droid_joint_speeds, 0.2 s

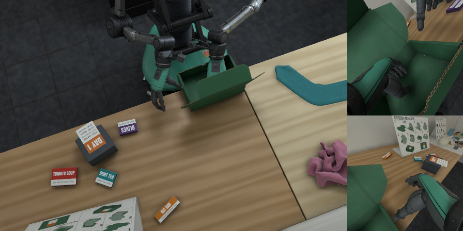R joints 25 21 -17 117 -6 -94 88, 558 -225 910, 44 26 -86, 49 -87 -2, 96, tips 14 -12 123, 21 103 125, 4 103 125, -13 104 121, -27 101 104. L joints 55 23 -68 98 20 -64 46, 538 -43 830, 15 -3 -99, -90 41 -15, 37, tips 15 -21 124, 21 -73 125, 4 -72 125, -12 -73 121, -27 -75 109. Torso joints 243. Base. Camera 1093 -338 2180, -34 7 -94, 34 94 -5

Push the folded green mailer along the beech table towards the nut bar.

[0.02, 0.17, 0.15, -0.08, 0.22, 0.11, -0.05, 0.00, 0.000, 0.000, 0.000, 0.000, 0.000, 0.000, 0.000, 0.000, 0.000, 0.000, 0.000, 0.000, 0.000, 0.000, 0.000, -0.15, -0.30, -0.04, -0.08, -0.80, -0.34, 0.72, 0.62, 0.000, 0.000, 0.000, 0.000, 0.000, 0.000, 0.000, 0.000, 0.000, 0.000, 0.000, 0.000, 0.000, 0.000, 0.000, 0.001, 0.000, 0.000, 0.00]
